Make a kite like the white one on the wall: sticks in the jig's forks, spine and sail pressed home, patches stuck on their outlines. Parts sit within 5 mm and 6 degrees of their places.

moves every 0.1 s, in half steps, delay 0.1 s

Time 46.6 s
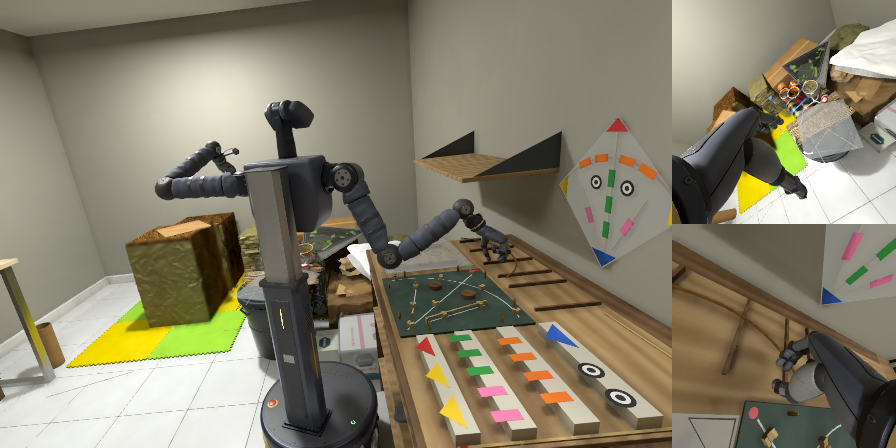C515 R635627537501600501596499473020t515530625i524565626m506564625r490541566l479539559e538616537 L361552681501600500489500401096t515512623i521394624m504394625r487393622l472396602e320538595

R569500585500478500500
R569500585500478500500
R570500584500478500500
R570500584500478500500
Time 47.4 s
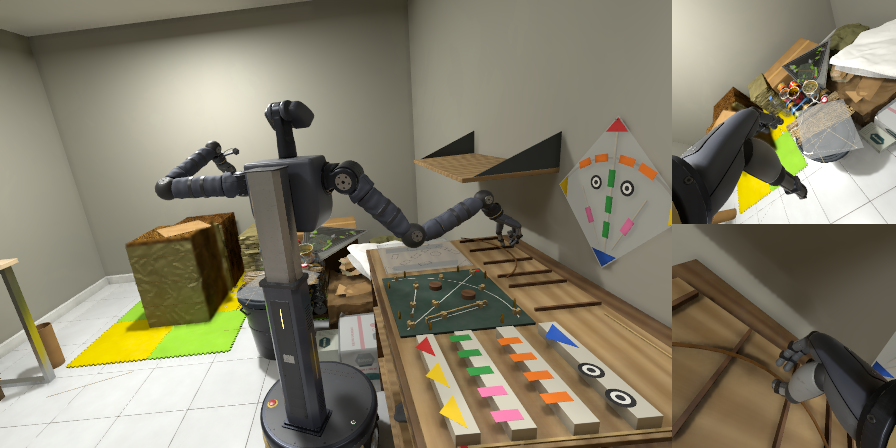C515 R662628570500600499600500502020t515530625i524565626m506564625r490541566l479539559e563602550 L361552681500600500489500401096t515512623i521394624m504394625r487393622l472396602e320538595

hold
hold
hold
R500516496500502500500
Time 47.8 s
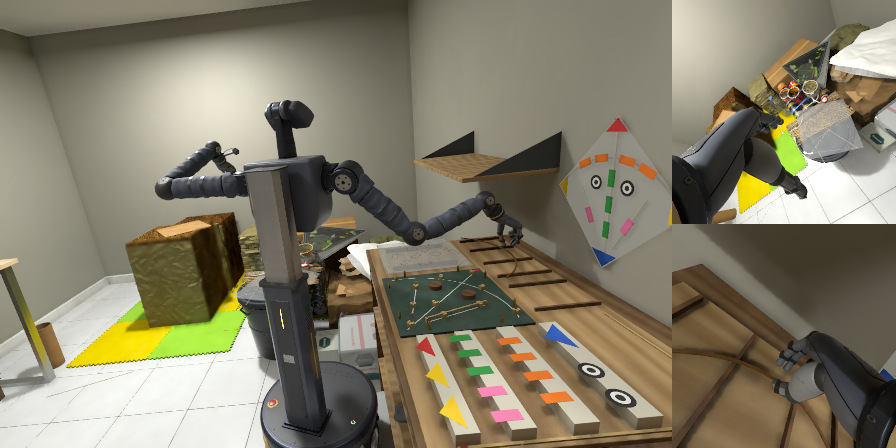C515 R664629572500600500600500504020t515530625i524565626m506564625r490541566l479539559e565601551 L361552681500600500489500401096t515512623i521394624m504394625r487393622l472396602e320538595

R500530493500506500500
R499534494
R498528497
R499520498
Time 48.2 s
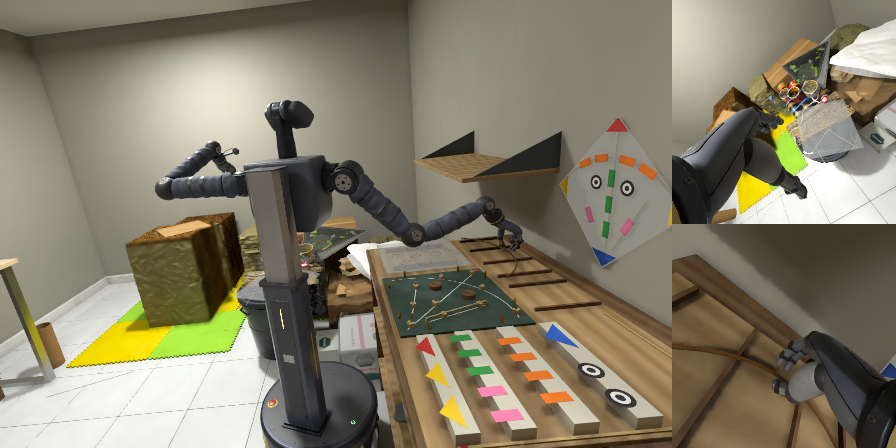C515 R664635571500600500600500501020t515530625i524565626m506564625r490541566l479539559e563602552 L361552681500600500489500401096t515512623i521394624m504394625r487393622l472396602e320538595

R500514500
R501508502
hold
R500500500
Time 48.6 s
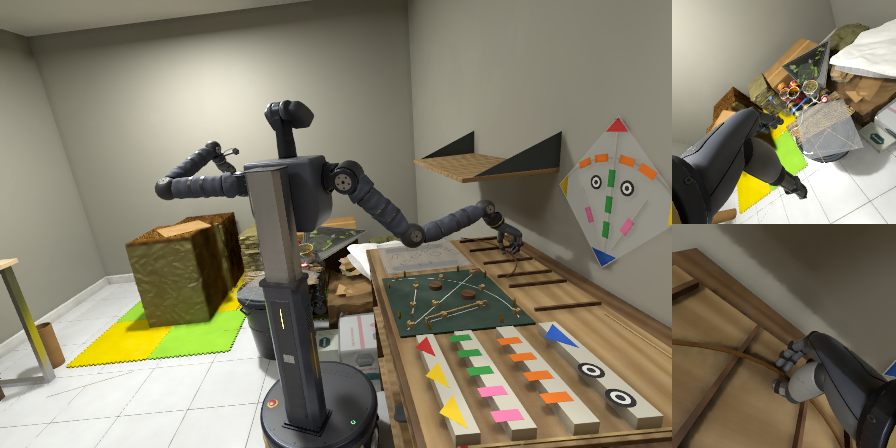C515 R664637571500600500600500501020t515530625i524565626m506564625r490541566l479539559e563603552 L361552681500600500489500401096t515512623i521394624m504394625r487393622l472396602e320538595

hold
Rt500505500i500495500m500495500
hold
R501500497t500505500i500494500m500495500
Rt500505500i500494500m500494500
Rt500505500i500494500m500495500
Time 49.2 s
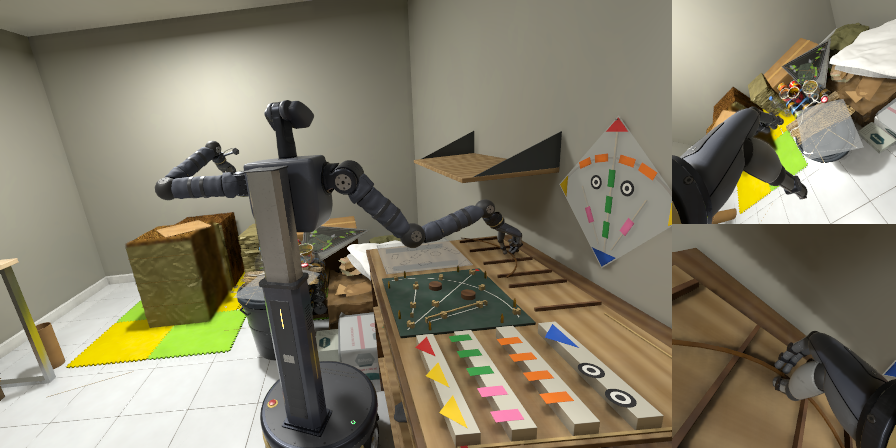C515 R664637571500600500600500501010t515534625i524560626m506559626r490541566l479539559e563603552 L361552681500600500489500401096t515512623i521394624m504394625r487393622l472396602e320538595

Rt500505500i500494500m500494500
Ri500494500m500495500
Rt500505498i499497498m500498498r500500499
Rt500507497i499497498r500500497l500500498
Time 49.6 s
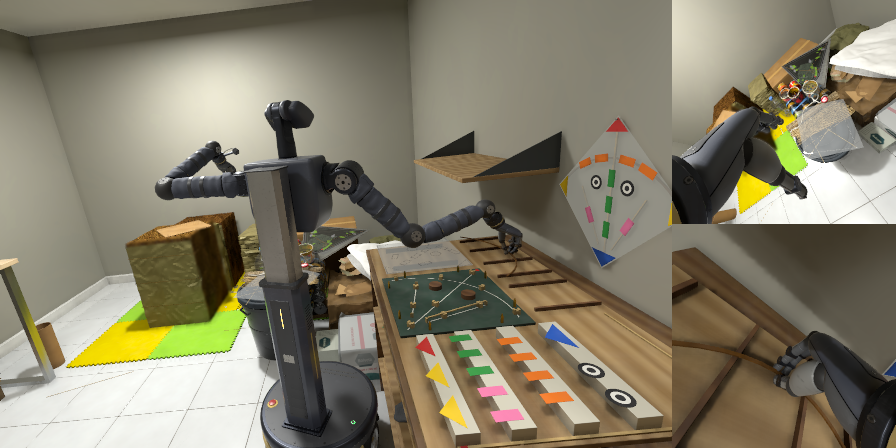C515 R664637571500600500600500501002t515537625i524554627m506554626r490541566l479539559e563603552 L361552681500600500489500401096t515512623i521394624m504394625r487393622l472396602e320538595

Ri499499498
Rm500498499r500500497l500500497
Rt501505498m500497499r500500497
Ri499497499l501501498
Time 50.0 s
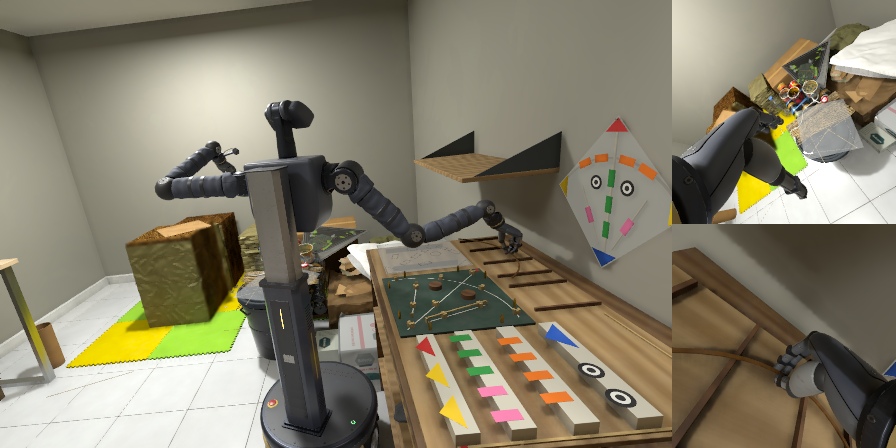C515 R664637571500600500600500501001t515539624i524555625m506555625r490540563l479539557e563603552 L361552681500600500489500401096t515512623i521394624m504394625r487393622l472396602e320538595

R500498500
R500490500r500501498l500501498
R500476500
R497458499
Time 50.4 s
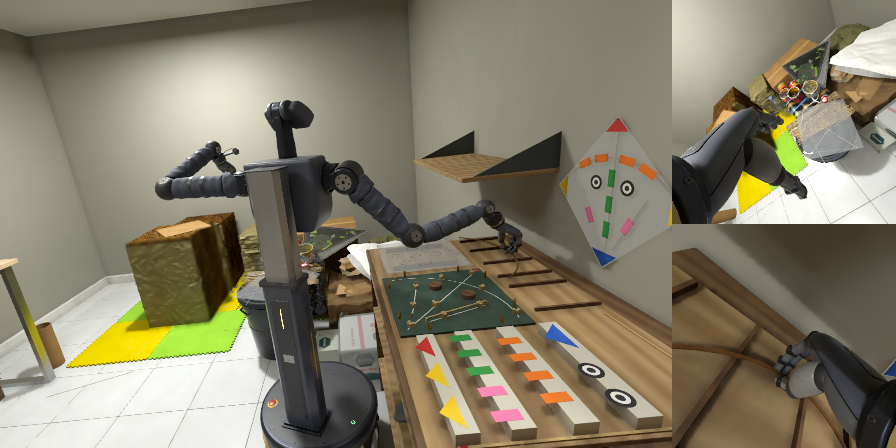C515 R664636571500600500600500501001t515538624i523555625m506555625r490541560l479540554e563602551 L361552681500600500489500401096t515512623i521394624m504394625r487393622l472396602e320538595

R491448493500498500500
R471456475500488500500
R446472455500480500500
R430488444501476502500
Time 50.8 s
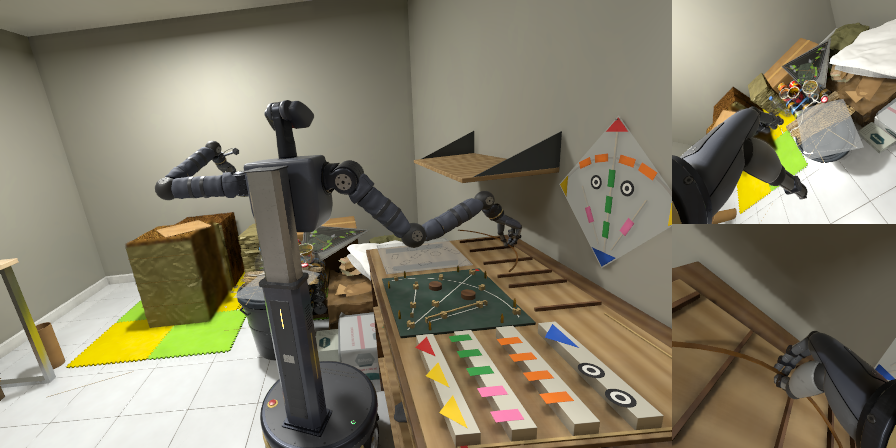C515 R661627569501600500600499505001t515538624i523555625m506555625r490541559l479540554e563603549 L361552681500600500489500401096t515512623i521394624m504394625r487393622l472396602e320538595

R425496440501474502500
R425500440500474500500
R425500440500474500500
R425500440499474503500
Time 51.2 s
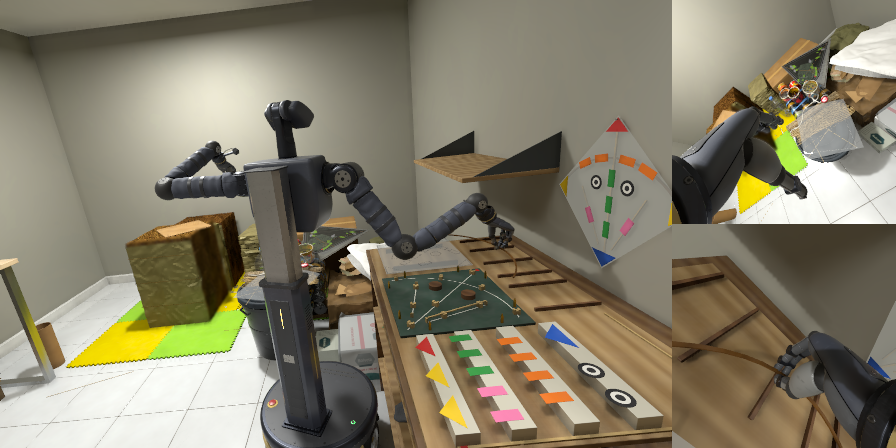C515 R646625557501600500597499523001t515538624i523555625m506555625r490541559l479540554e551609537 L361552681500600500489500401096t515512623i521394624m504394625r487393622l472396602e320538595

R425500440499474503500
R425500440500474500500
R424500438500474500500
R425500440501474502500
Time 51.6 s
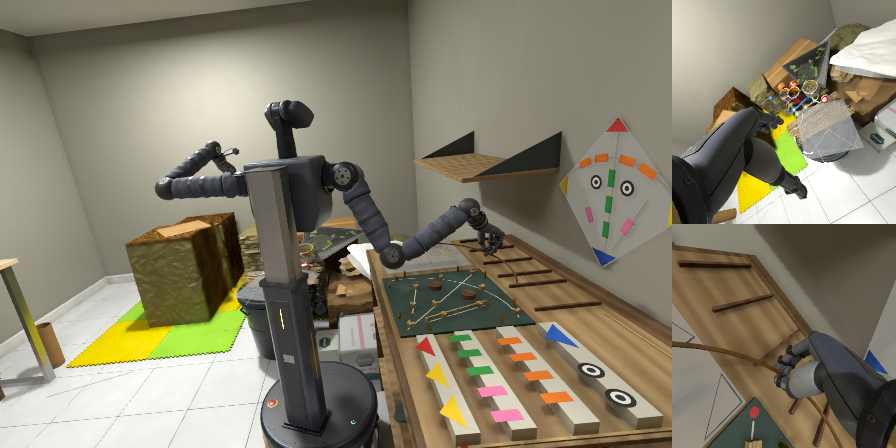C515 R628625542501600500590499543001t515538624i523555625m506555625r490541559l479540554e534612524 L361552681500600500489500401096t515512623i521394624m504394625r487393622l472396602e320538595

R425500440501474502500
R425500440501474502500
R425500440499474503500
R426500441498474501500
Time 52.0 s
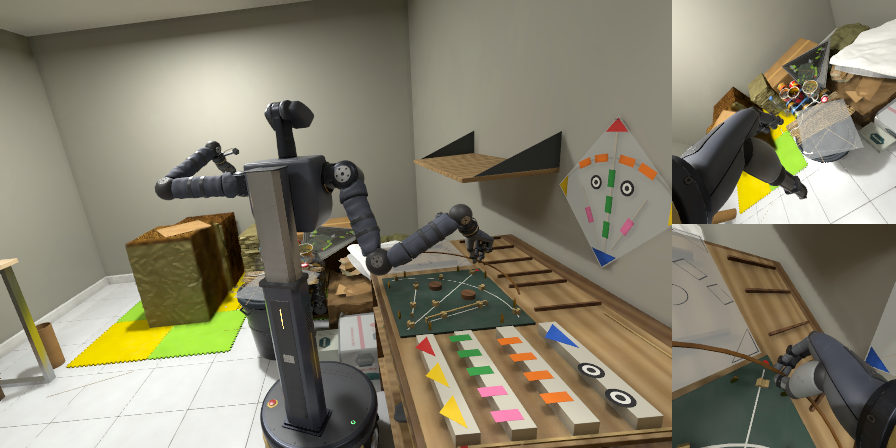C515 R613625531501600501582499558001t515538624i523555625m506555625r490541559l479540554e525612518 L361552681500600500489500401096t515512623i521394624m504394625r487393622l472396602e320538595

R429502442500476500500
R443512455501480502500e458496483
R461520469501486502500
R482516485
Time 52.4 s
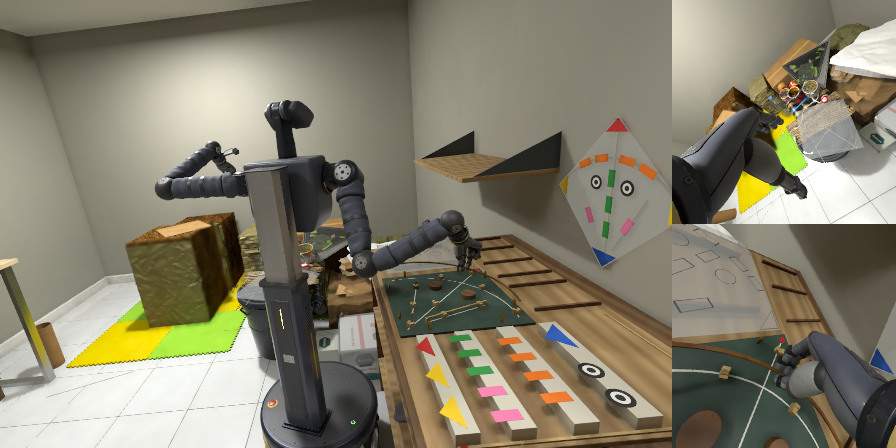C515 R599626519501600500570499571001t515538624i523555625m506555625r490541559l479540554e514610511 L361552681500600500489500401096t515512623i521394624m504394625r487393622l472396602e320538595

R495506496
R500502500
hold
R500500500
R502500499497502499500
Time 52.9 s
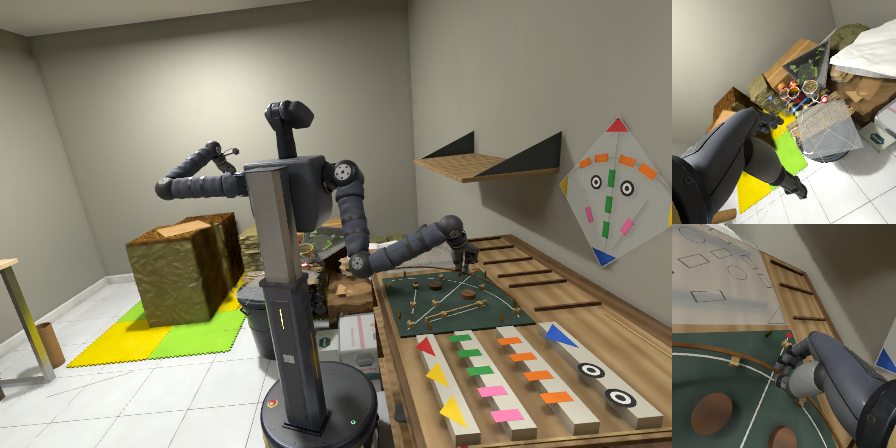C515 R596628517500600501568500573001t515538624i523555625m506555625r490541559l479540554e511610511 L361552681500600500489500401096t515512623i521394624m504394625r487393622l472396602e320538595

R504500500495502499500
R506500499495504499500
R507500496494506497500
R505500497495506499500
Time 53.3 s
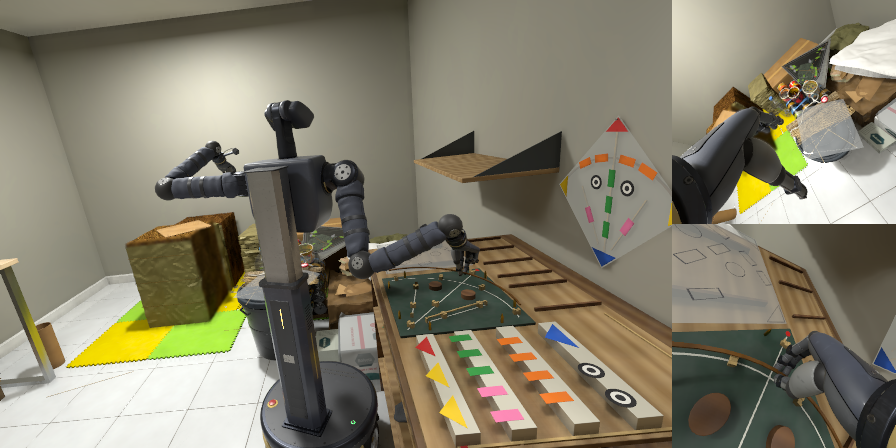C515 R597628517501600497570501571001t515538624i523555625m506555625r490541559l479540554e511610511 L361552681500600500489500401096t515512623i521394624m504394625r487393622l472396602e320538595

R503500498495504499500
R503498501497502499500
hold
R500500500
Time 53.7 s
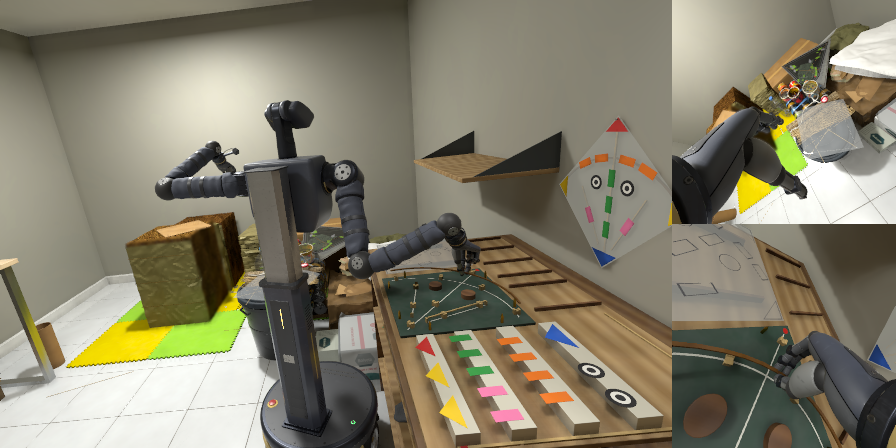C515 R598628517502600494572503570001t515538624i523555625m506555625r490541559l479540554e511610511 L361552681500600500489500401096t515512623i521394624m504394625r487393622l472396602e320538595

hold
R499502498
R499512498503502501500
R501522497
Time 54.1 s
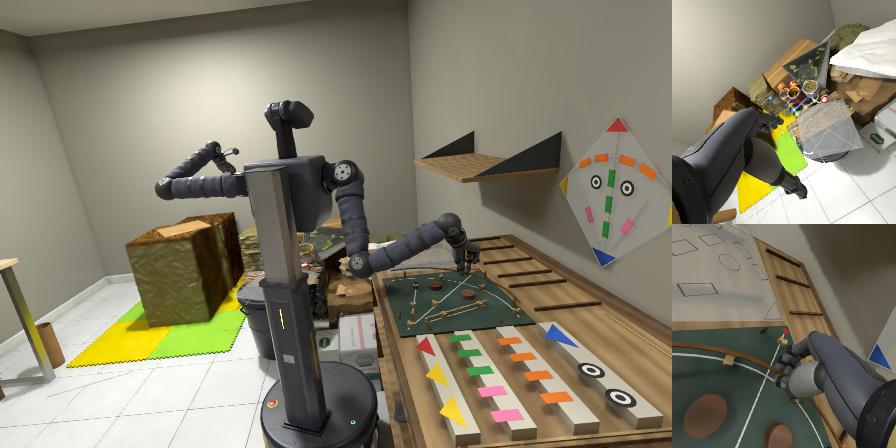C515 R598628516502600494572503569001t515538624i523555625m506555625r490541559l479540554e511610512 L361552681500600500489500401096t515512623i521394624m504394625r487393622l472396602e320538595

R500528500501500502500
R500526500
R500522500
R500514500
